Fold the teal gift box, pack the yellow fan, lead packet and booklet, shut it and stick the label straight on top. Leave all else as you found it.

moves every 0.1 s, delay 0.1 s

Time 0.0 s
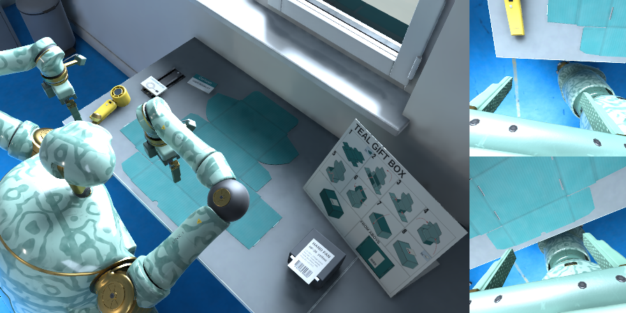C555 R449760429500600500556500417110e494710372 L371756479500600501557500418110e304707454

hold
R499496499e498494498 L499497499e500493495
R499489499e493482494 L498489499e501478488
R498479498501500499500e489472491 L498480498501500499500e501465485
R498473498e487467490 L498474498e502458486
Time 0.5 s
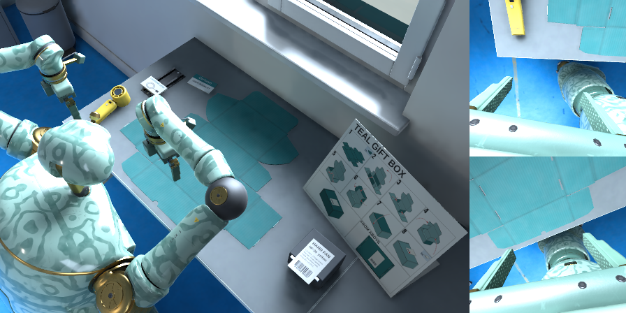C555 R449757429500600500556500417110e493707371 L371753479500600501557501418110e304704452

R499473499e487468491 L499473499e504456488
R501476500e489472493 L501476500499500500500e506457491
R502482501e491477495 L502482500e507460494
R501491501499500501500e494484497 L501490501e507466495
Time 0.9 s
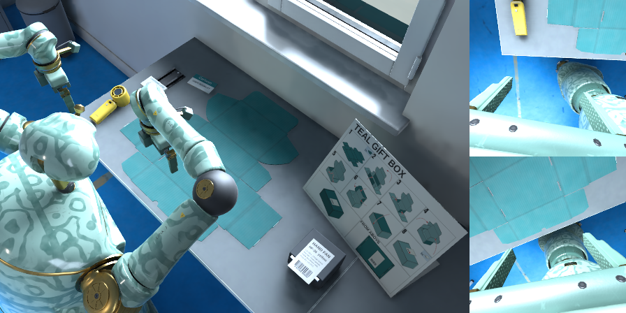C555 R449746429501600501556500417110e487694368 L371742478501600501557500418110e306686447

L501497501500500500500e506481496
Le503494497
R501500500
hold
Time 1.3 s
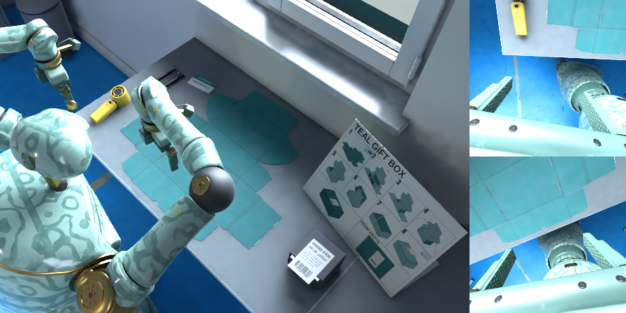C555 R449745429500600500556500417110e486690367 L372741479500600500557500418110e308676445

hold
B500503506
B499511521
B499520539
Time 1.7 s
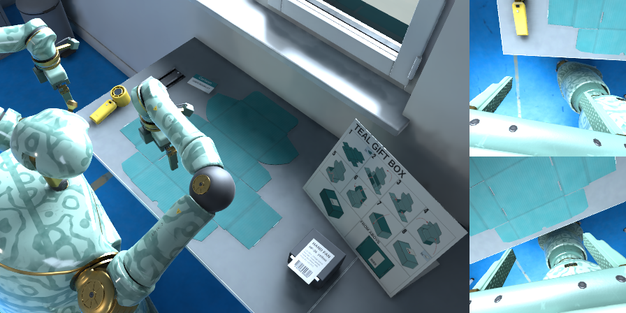C555 R448745430500600500557500418110e486690368 L370740479500600501558501418110e308676445

B498526551
B498526552
B498521543
B499513526
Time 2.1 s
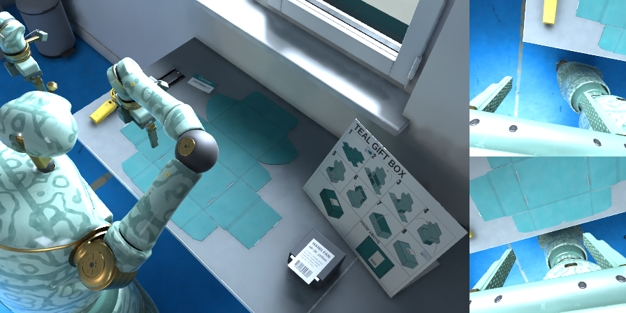C555 R430745449500600500568500427110e478690390 L346741486500600501569500427110e291676443

hold
hold
hold
hold
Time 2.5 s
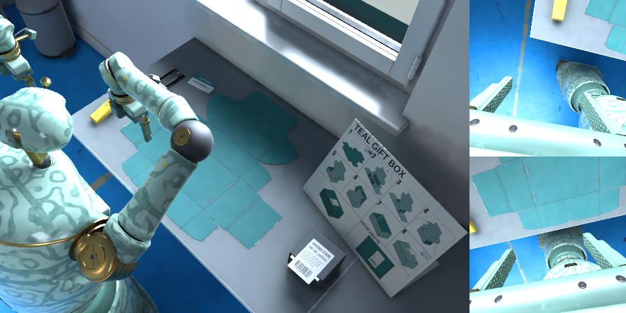C555 R427745451500600500570500428110e474690397 L342741486500600501571500429110e285677442

hold
hold
hold
hold
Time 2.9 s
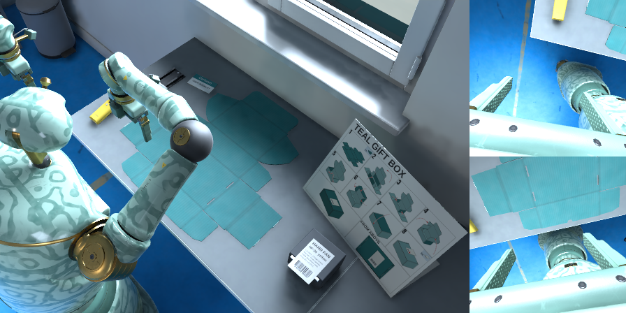C555 R427745452500600500570500429110e474690397 L341741486500600501571500429110e285676442

R498500499500501501500
R497500497499502502500
R495500496498503504500e501500499
R492501494497505506500e502500498
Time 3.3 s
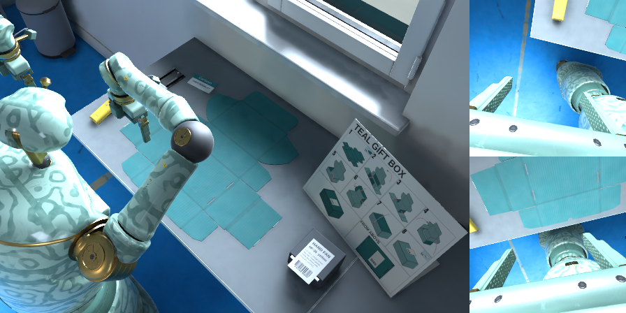C555 R426745451498600499569501427110e474690397 L341741486500600501571500429110e285676442

R490501493496507508500e502501499
R488500492494508509500e503501498
R486499491493510511500e503501498
R484498490492512512500e505503497
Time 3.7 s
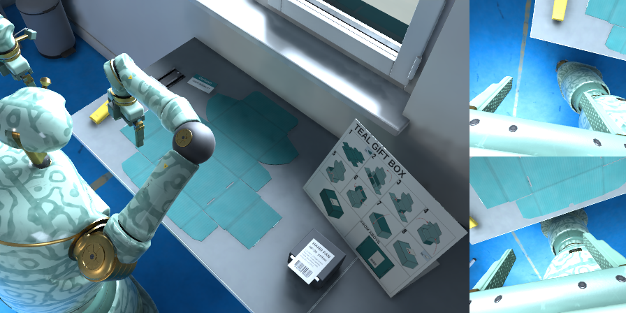C555 R422746448486599493560503420110e475690396 L342741486500600501571500429110e285676442

R482497490491514514500e505504498
R480494490490515515500e506504497
R478490490488517516500e506503496
R477488491486519517500e506503496
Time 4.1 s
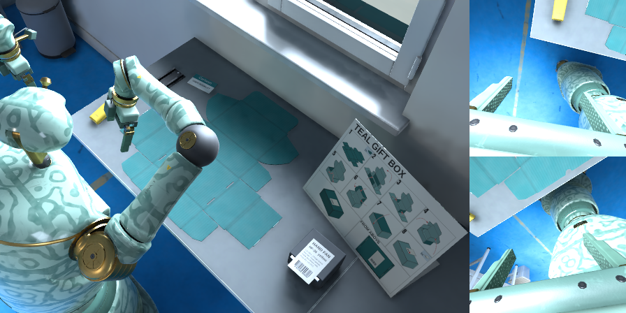C555 R414744444464592485542502409110e477691395 L342741486500600501571500429110e285676442

R476485494484521519500e508505495
R476480496482522520500e507505496
R477476499480523520500e508507496
R479471503477525521500e509506494
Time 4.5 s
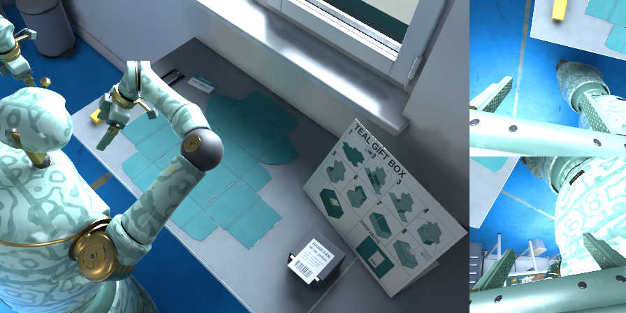C555 R404737442436574480514486402110e480693394 L341741486500600501571500429110e285676442

R482468507474527522500e509505493
R486465512471527523500e509507494
R491463518469527524500e510508493
R497462524466528525500e510507492
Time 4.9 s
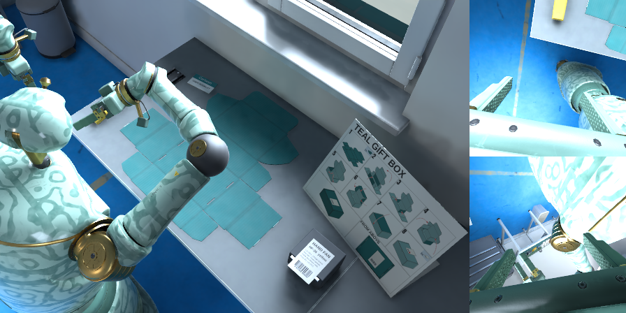C555 R397724446411543486489450414110e483695392 L341741486500600501571500429110e285676442

R504461529464528526500e510508492
R511463533461527528500e510509492
R520467539459526529500e510508492 Le500500500
R528471542457524530500e510508492
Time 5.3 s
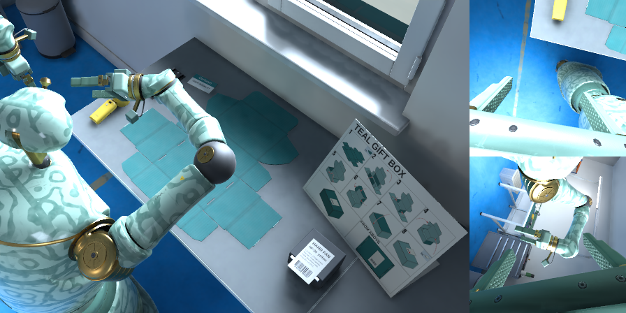C555 R400708458401505511490409460110e487697389 L341741486500600501571500429110e285676442

R536479544456523532500e510509492
R543486545455522534500e509508492
R549495544454521536500e509509492
R554504542454519538500e510510490
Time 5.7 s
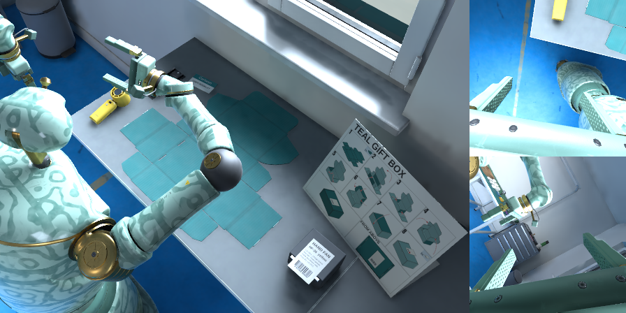C555 R415700477414480547532407519110e490700386 L341741486500600501571500429110e285676442

R558515538454519539500e509508490
R561525535454518541500e509508489
R563537530453519542500e509509489
R566550524452520541500e510513489
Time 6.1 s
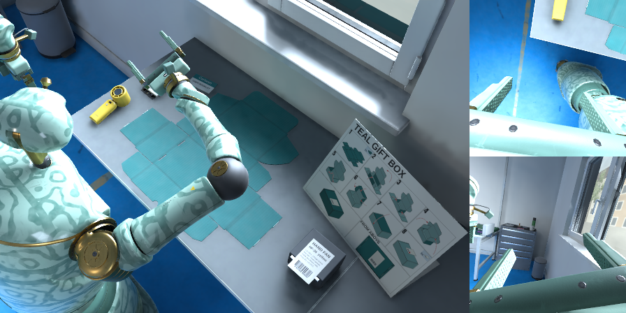C555 R440708493443482580580467550110e493703382 L341741486500600501571500429110e285677442

R565560515453520536500e510514488
R560564505457519528500e508513489
R553562496462517519500e507512492
R547555489466514511500e506511492
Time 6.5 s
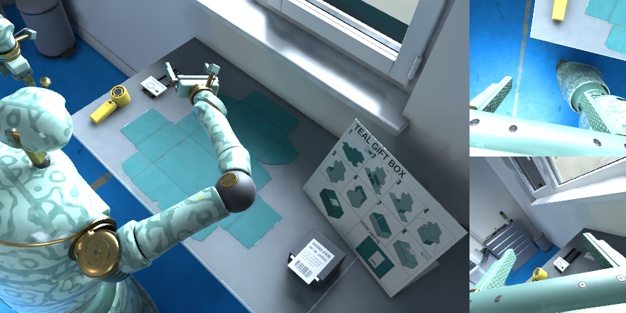C555 R465732498469518593590536524110e497709377 L341741486500600501571500429110e285676442

R543550483469512506500e505510493
R541546478471511503500e504509494
R539544473472511502500e504509494
R537539470474510502500e504509494
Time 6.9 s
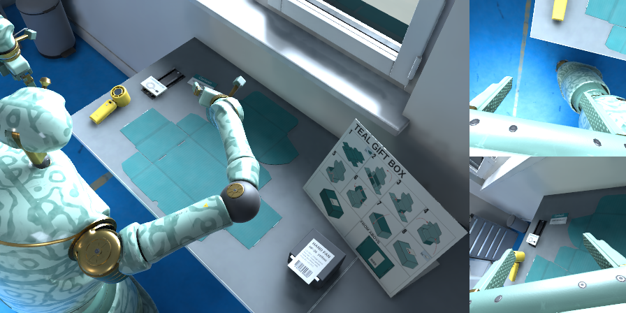C555 R483754490480554582587548489110e500715374 L341741486500600501571500429110e285676442

R534536467475509502500e503509495
R532532464476509502500e503508495
R529528463477509501500e502507495
R526525463479508501500e503510496
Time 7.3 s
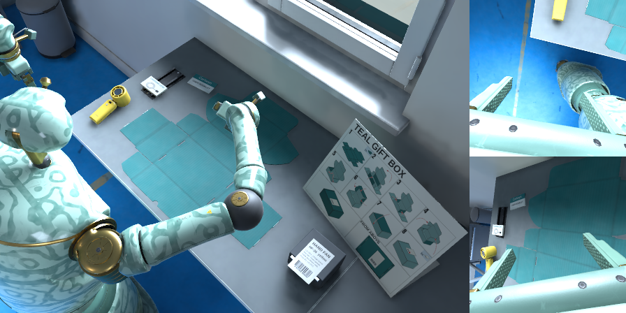C555 R497769476488579560582542462110e502719371 L341741486500600501571500429110e285676442

R525521463480507501500e502508495
R523519463481506501500e502507496
R520514465483506500500e502506497
R517513467484505500500e501506497
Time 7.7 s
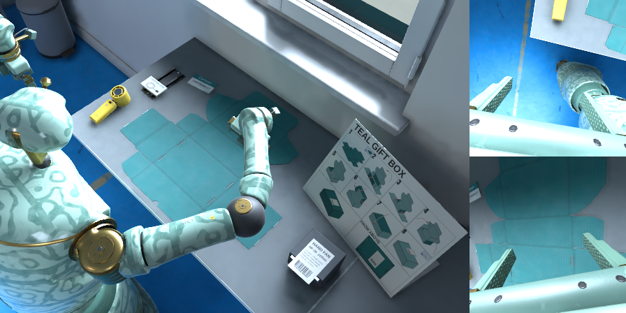C555 R507777461491592537577531443110e503722369 L342741486500600501571500429110e285676442

R516511470486505500500e501505497
R514508473488504500500e501504498
R512507476489503500500e501504498
R511505479490502500500e500503499
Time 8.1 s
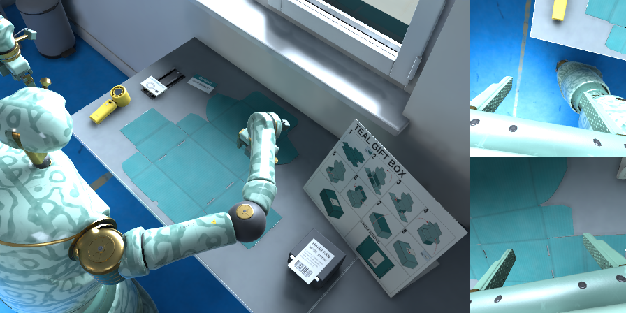C555 R514782448492598520572519433110e503725367 L341741486500600501571500429110e285676442

R508504482492502500500e500503499
R506502486494502499500e500502498
R505502489496502499500e501502499
R503501493497501500500
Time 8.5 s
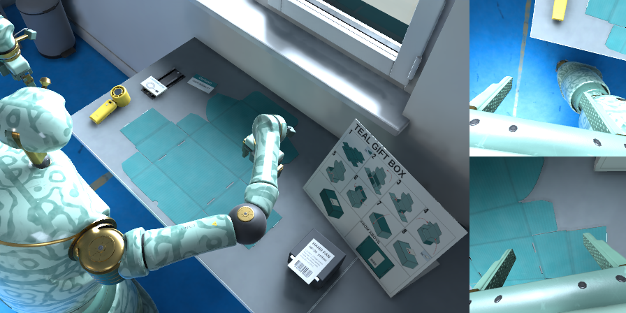C555 R517784441493599509570512430110e504726366 L341741486500600501571500429110e285676442

R501500496
R500499499
hold
hold
hold
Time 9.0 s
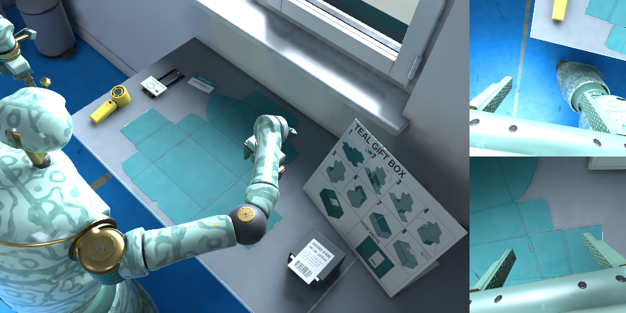C555 R518784440493599508570511429110e504726366 L341741486500600501571500429110e285676442

hold
hold
R499499500
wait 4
L503500499499501498500
L507501499498503495500
L512501498497505492500e497505505
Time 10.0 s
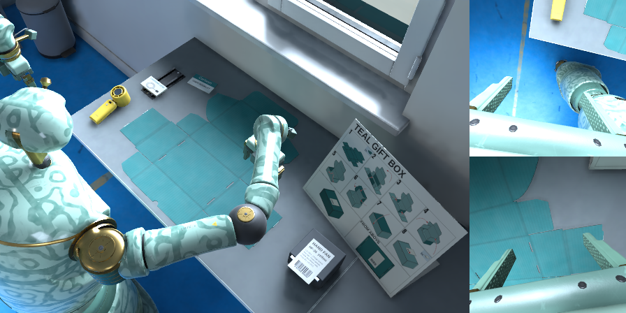C555 R517784440493599508570511429110e504726366 L342741486502600500570498429110e285677442

L518501497497506489500e497505506
L523500496496508485500e496508509
L528499496495509481500e493511512
L533496497495510478500e492514515
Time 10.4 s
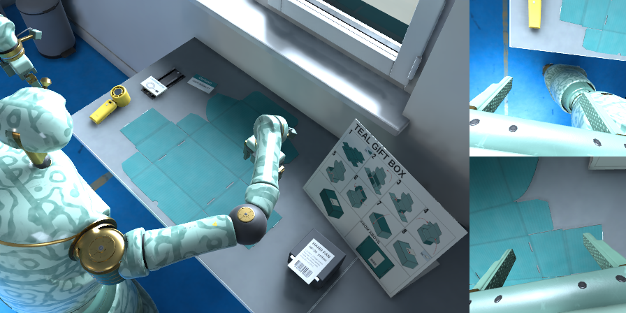C555 R517784440493599508570511429110e504726366 L351741485519598494560483422110e283679445

L538491497495511475500e492517517
L542486497495510471500e491519519
L545480499495509467500e491521520
L545474502496507465500e492524522
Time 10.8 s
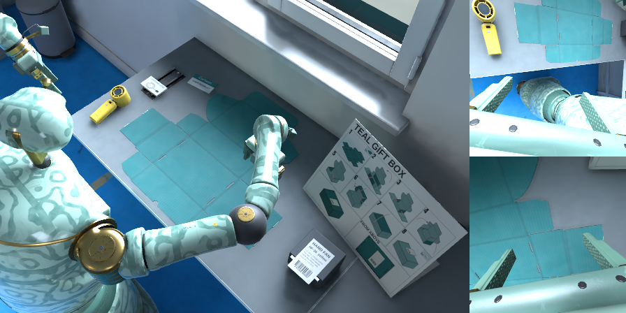C555 R518784440493599508570511429110e504726366 L367737484552584482537459417110e280686452

L544468507497504464500e494527524
L543462513497501463500e495528526
L539459519496497462500e497529527
L535458527495493463500e500531529
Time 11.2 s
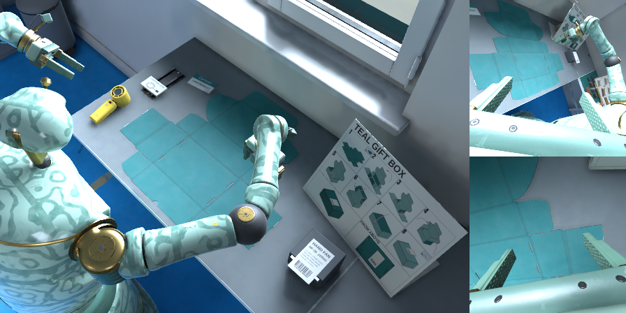C555 R517784440493599508570511429110e504726366 L386724488585547475506444417110e278695463

L531461535495489466500e503533530
L527467544493485470500e505534530
L523477550491481474500e508534529
L521489555489479480500e511534529
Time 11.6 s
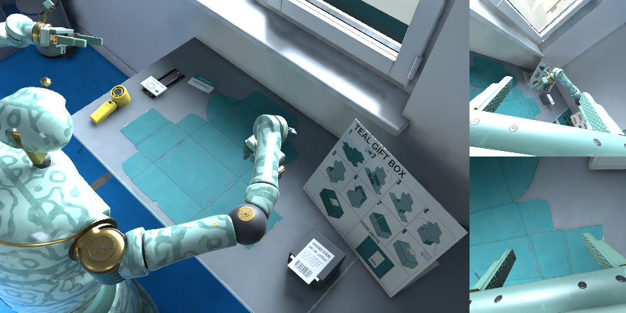C555 R517784440493599508570511429110e504726366 L398709504599502488492438422110e279708475

L520503557488478488500e516532529
L520518557488478496500e518529527
L519532553489479504500
L518545547490482512500
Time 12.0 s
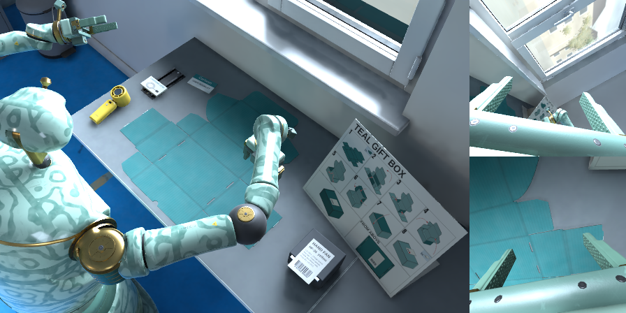C555 R517784440493599508570511429110e504726366 L406712527598488519504427432110e285721487

L517553539491486518500
L516562530492491524500e524521521
L517568517492498528500e527517520
L518571505492504530500e531514520
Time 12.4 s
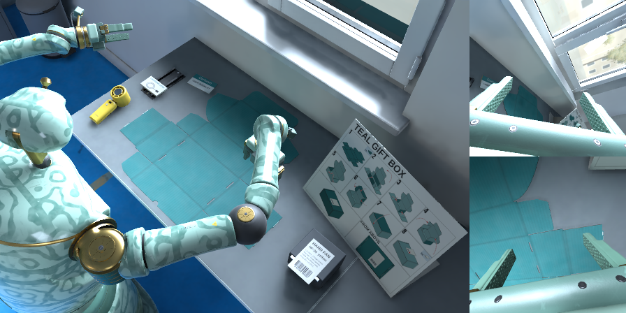C555 R517784440493599508570511429110e504726366 L414736542592518535536425444110e295731496

L522570493490510531500e536514521
L526564482489513530500e545514522
L529554476488514528500e552512521
L530546473488513526500e556510518
